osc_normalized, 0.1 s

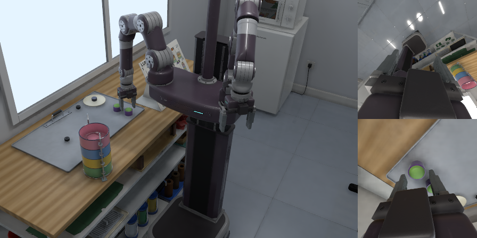R -32 -456 49, 0 0 -100, 87 -49 0, 60. L 268 282 388, 1 0 -100, 71 -71 0, 94. Base. Camera 1352 652 1174, -72 -41 -56, -51 86 4

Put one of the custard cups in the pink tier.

[0.001, 0.001, -0.032, 0.000, 0.000, 0.000, -0.28, 0.000, 0.000, 0.000, 0.000, 0.000, 0.000, -1.00, 0.000, 0.000, 0.000]
